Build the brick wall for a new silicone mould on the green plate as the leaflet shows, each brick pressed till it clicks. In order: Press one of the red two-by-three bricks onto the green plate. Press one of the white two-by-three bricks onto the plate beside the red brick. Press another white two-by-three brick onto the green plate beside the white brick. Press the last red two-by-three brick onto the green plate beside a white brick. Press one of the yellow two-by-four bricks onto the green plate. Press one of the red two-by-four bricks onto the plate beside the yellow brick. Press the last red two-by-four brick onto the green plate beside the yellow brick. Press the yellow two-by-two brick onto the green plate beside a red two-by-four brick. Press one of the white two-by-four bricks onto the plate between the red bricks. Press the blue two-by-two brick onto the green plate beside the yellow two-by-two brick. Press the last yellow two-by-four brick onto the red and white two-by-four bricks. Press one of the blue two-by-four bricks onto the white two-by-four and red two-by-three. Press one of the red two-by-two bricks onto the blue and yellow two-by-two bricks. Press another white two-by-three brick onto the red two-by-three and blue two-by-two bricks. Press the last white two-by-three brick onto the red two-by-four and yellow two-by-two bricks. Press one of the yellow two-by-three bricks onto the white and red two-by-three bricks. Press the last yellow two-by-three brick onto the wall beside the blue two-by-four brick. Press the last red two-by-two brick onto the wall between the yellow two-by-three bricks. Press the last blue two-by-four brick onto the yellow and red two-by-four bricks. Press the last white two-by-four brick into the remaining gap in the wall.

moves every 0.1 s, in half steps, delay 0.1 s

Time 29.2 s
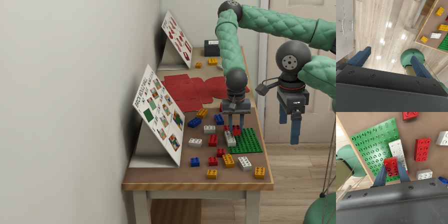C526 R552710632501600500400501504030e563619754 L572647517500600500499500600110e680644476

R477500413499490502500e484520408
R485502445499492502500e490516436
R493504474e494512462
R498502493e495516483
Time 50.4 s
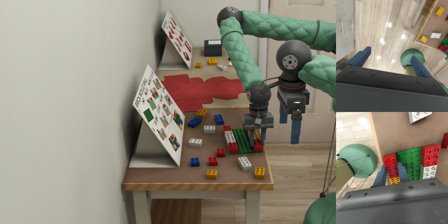C526 R572718622500600501400500497030e561621740 L572647517500600500499500600110e680644476

hold
hold
hold
R503500502500500500513
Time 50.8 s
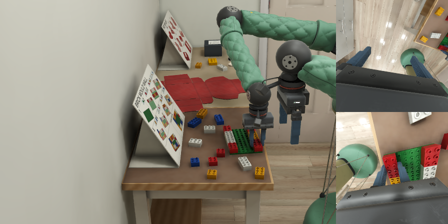C526 R572718622500600501400500496030e561620740 L573647517500600500498500600110e680644476

hold
hold
hold
R502492501
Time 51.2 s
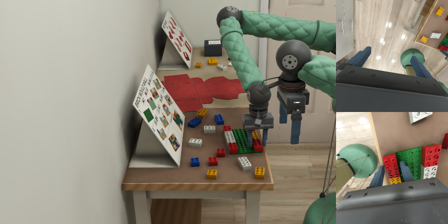C526 R572718622500600501400500497043e561620740 L573647517500600500498500600110e680644476

R500474500
R494456495
R470462474499504502500
R444480448500510500500
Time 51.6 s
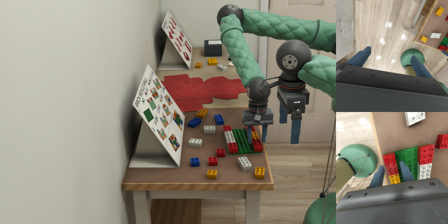C526 R569712619500600500400500498043e562618739 L573647517500600500498500600110e680644476

R420496427500512500500
R406498413500512500500
R400496408499514502500e497530401
R403496410499514502500
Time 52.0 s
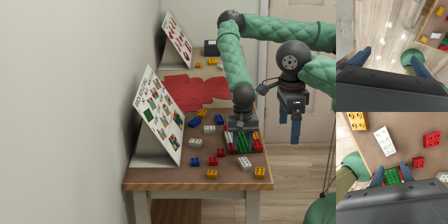C526 R550712602501600501400500507043e561622723 L572647516500600500498500600110e680644476

R400494408499514502500
R403496410499514502500
R416498423499512502500
R432502438498510503500
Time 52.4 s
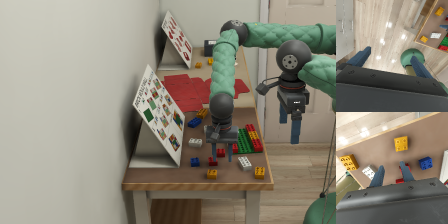C526 R530712583501600501401501517043e562629703 L573647517500600500499500600110e680644476

R455514460498506503500
R478526480
R492532494
R500528500
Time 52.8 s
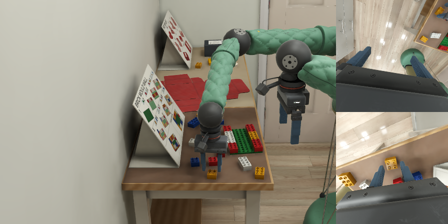C526 R523717577500600500402500519043e563635696 L573647517500600500499500600110e680644476

R502516501
R502504501
hold
R503496502
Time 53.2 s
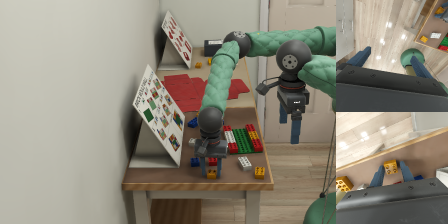C526 R523720577500600500402500519043e563636695 L573647517500600500498500600110e680644476

R503496502500502500500
hold
R502496501500500500460
R502496501500500500460
R502496501500500500460
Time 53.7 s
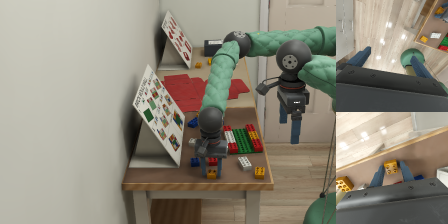C526 R523719577500600500402500520043e563636695 L573647517500600500498500600110e680644476

hold
R502496504500500500490
R503496502500500500490
R505488509500504500490
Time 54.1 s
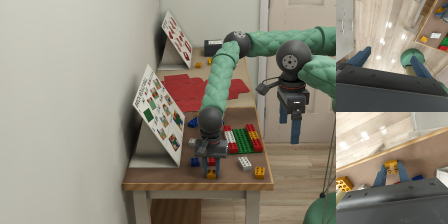C526 R523719577500600500402500520030e563636695 L573647517500600500498500600110e680644476

R513472523499510502500
R526456554499524502500
R544450589500540500500e491450582
R555458615500554497500e492446603
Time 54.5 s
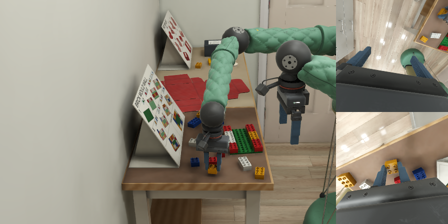C526 R527714584499600500405499532030e562627708 L573647517500600500499500600110e680644476

R562476628500560497500e496450612
R562494628501560498500
R563498629501562498500
R563498629501562498500
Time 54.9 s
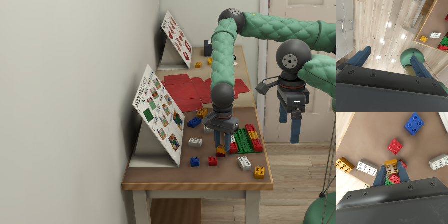C526 R540710611499600500427500569030e562615734 L573647517500600500498500600110e680644476

R562498628501560498500
R562498628501560498500e523466600
R563498629500562500500e529464602
R560500621501558498500e529472595
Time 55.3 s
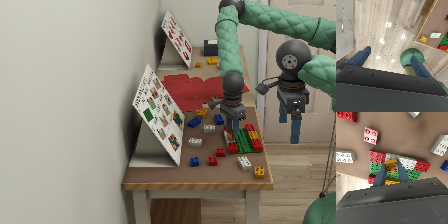C526 R552710637499600500464500593030e568606758 L573647517500600500499500600110e680644476

R550502601501548498500e524482575
R537504575501536498500e519490556
R522504546501522498500
R509504520501510498500
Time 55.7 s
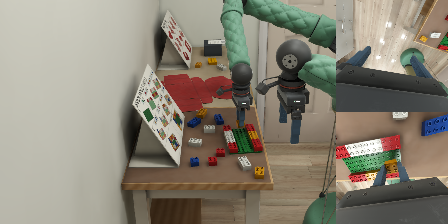C526 R562711656500600500494500600030e573602771 L573647517500600500498500600110e680644476

R504500508
hold
hold
R502508501
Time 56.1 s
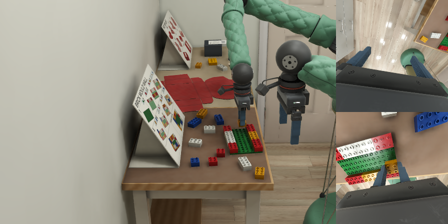C526 R562711657500600500497500600030e573602772 L573647517500600500499500600110e680644476

R503520502
R504522501
R504518501
R504514501
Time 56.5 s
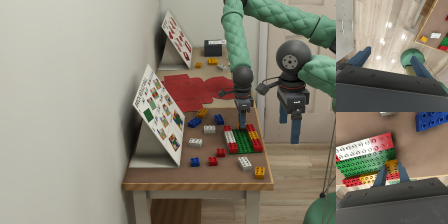C526 R562715657500600500497500600030e572605771 L573647517500600500499500600110e680644476

R503512502
R502514501
R502518501
R502518501
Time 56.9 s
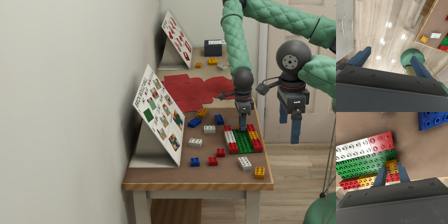C526 R563718657500600500497500600030e571606770 L573647517500600500499500600110e680644476

hold
R500508503
R500502503
hold
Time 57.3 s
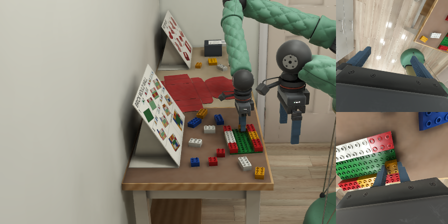C526 R563718657500600500497500600030e571606770 L573647517500600500499500600110e680644476

R502500501
hold
hold
R503500502500500500513
hold
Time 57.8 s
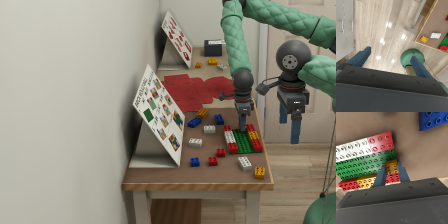C526 R562718657500600500497500600030e571606770 L573647517500600500498500600110e680644476

hold
hold
R502494501
R502474504
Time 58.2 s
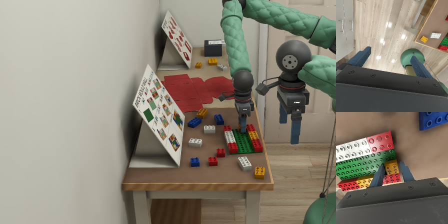C526 R563718657500600501497499600043e571606770 L573647517500600500498500600110e680644476

R500456513499502502500e510484513
R502464542499506502500e519484538
R503484577500512500500e526494564
R500496610498518499500e539502592
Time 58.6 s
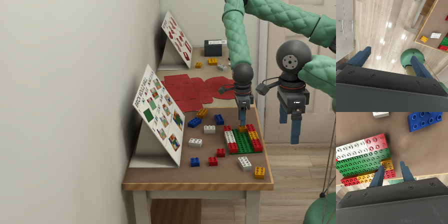C526 R563712666500600500501500600043e576602780 L573647517500600500499500600110e680644476

R501498628498520499500
R502498636500522500500
R502498636502522501500e564514609
R501498634503522500500e569514606
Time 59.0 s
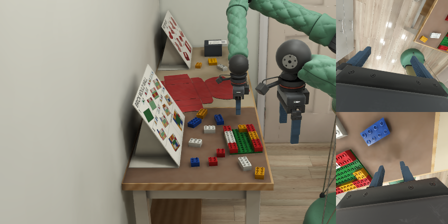C526 R562712694500600499517501599043e590604806 L573647517500600500498500600110e680644476

R502498632501522498500e576518604
R502498636500522500500e584524603
R503498635500520500500e588528598
R500498635500522500500e593532595
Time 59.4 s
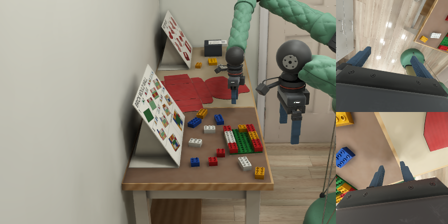C526 R562712722500600499532501595043e609608829 L573647517500600500498500600110e680644476

R500498635503522500500e592536583
R501498634503522500500e596542579
R500498635502522501500e600548574
R500498635500522500500e600552567
